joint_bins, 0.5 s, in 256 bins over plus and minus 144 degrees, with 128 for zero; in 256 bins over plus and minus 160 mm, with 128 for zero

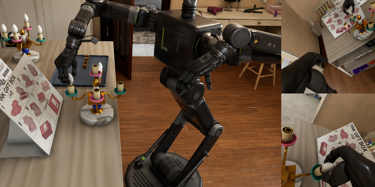R joints 103 41 -104 98 82 -51 32, 529 -118 1067, -3 1 -100, 86 51 -2, 25, tips 15 26 124, 24 65 125, 6 67 125, -10 40 58, -21 40 52. L joints 69 121 -39 140 116 -64 9, 236 341 1183, 0 0 -100, -94 34 -1, 96, tips 15 12 123, 21 -106 124, 4 -106 125, -13 -107 122, -28 -104 102. Torso joints 358. Base. Camera 857 911 1652, -48 -70 -52, -84 54 5

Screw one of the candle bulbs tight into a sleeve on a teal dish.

131 116 124 127 120 102 181 27 127 128 128 128 128 128 128 128 128 128 129 127 128 129 127 128 128 128 128 128 128 128 255 128 128 128 128 128 128 128 128 128 128 128 128 128 128 128 128 128 128 128
